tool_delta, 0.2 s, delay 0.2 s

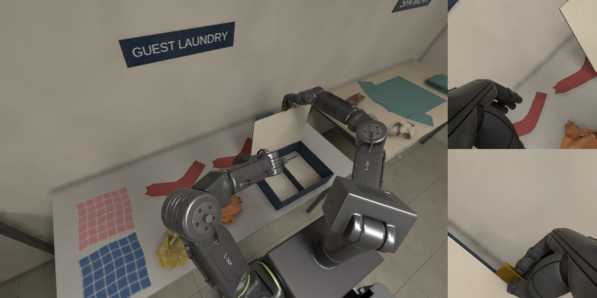R 364 692 874, -7 99 14, -47 -16 87, 3, tips 13 29 105, 17 44 105, 3 45 105, -10 45 102, -24 46 92. L 122 664 442, 0 100 0, 49 0 -87, 81, tips 13 10 103, 18 -89 104, 3 -90 105, -11 -90 102, -24 -88 86. Base. Camera 1116, 4 77 64, 100 -5 0

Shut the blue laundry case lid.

R497445489487500500497t501511497i500495498m500498498r500497498l501498500 L500501500 B500500500
